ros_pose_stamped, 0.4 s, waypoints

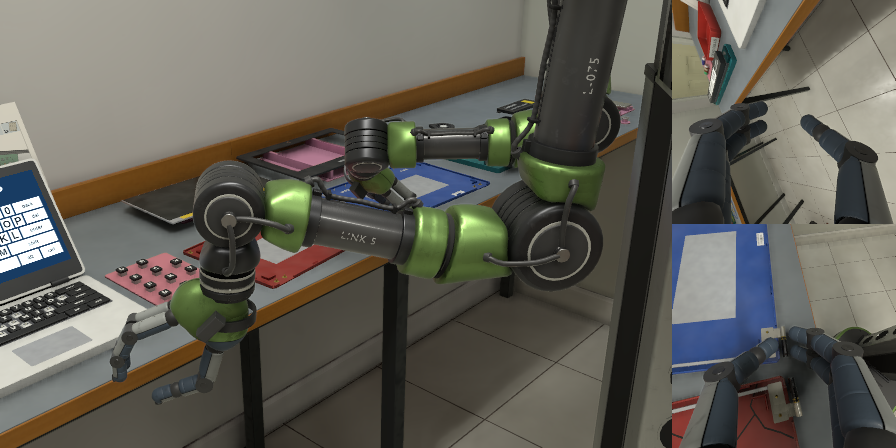R 292 -353 32, -46 -48 -74, -76 65 5, 12, tips 0 -15 145, 12 14 147, -12 14 146. L 542 328 88, 69 14 -71, -69 -14 -71, 36, tips 0 27 145, 12 -26 146, -12 -26 146. Base. Camera 224 1068 605, 12 -91 -39, -99 -13 -1
right_pose: {position: {x: 0.2916, y: -0.3531, z: 0.0325}, orientation: {x: 0.399, y: -0.844, z: 0.128, w: 0.334}}
right_gripper: {position: 0.0117}
right_thumb: {thumb_x: 0.0000, thumb_y: -0.0151, thumb_z: 0.1452}
right_index: {index_x: 0.0115, index_y: 0.0138, index_z: 0.1465}
right_middle: {middle_x: -0.0115, middle_y: 0.0136, middle_z: 0.1464}
left_pose: {position: {x: 0.5415, y: 0.3283, z: 0.0881}, orientation: {x: -0.716, y: 0.585, z: -0.242, w: 0.294}}
left_gripper: {position: 0.0361}
left_thumb: {thumb_x: 0.0000, thumb_y: 0.0272, thumb_z: 0.1453}
left_index: {index_x: 0.0115, index_y: -0.0260, index_z: 0.1465}
left_middle: {middle_x: -0.0115, middle_y: -0.0260, middle_z: 0.1465}
base: {forward: 0.0000, left: 0.0000, turn_left: 0.000}

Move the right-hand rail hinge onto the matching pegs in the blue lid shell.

right_pose: {position: {x: 0.2918, y: -0.3527, z: 0.0733}, orientation: {x: 0.399, y: -0.845, z: 0.128, w: 0.334}}
right_gripper: {position: 0.0125}
right_thumb: {thumb_x: 0.0000, thumb_y: -0.0152, thumb_z: 0.1452}
right_index: {index_x: 0.0115, index_y: 0.0139, index_z: 0.1467}
right_middle: {middle_x: -0.0115, middle_y: 0.0140, middle_z: 0.1465}
left_pose: {position: {x: 0.5414, y: 0.3283, z: 0.0882}, orientation: {x: -0.716, y: 0.585, z: -0.243, w: 0.294}}
left_gripper: {position: 0.0363}
left_thumb: {thumb_x: 0.0000, thumb_y: 0.0275, thumb_z: 0.1453}
left_index: {index_x: 0.0115, index_y: -0.0258, index_z: 0.1460}
left_middle: {middle_x: -0.0115, middle_y: -0.0258, middle_z: 0.1460}
